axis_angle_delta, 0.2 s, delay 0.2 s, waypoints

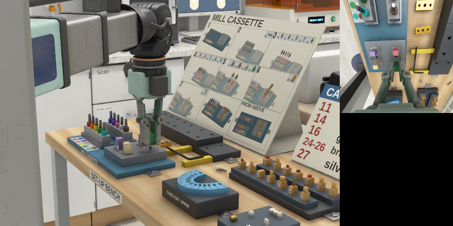R 428 -534 59, 0 0 -100, 0 -100 0, 11. Camera -529 -24 390, 84 -49 -25, -50 -86 -1

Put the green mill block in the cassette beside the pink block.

position: 0.0 0.0 -1.0; rotation: 0.20 -0.96 -0.21 0.7; gripper: 0.0
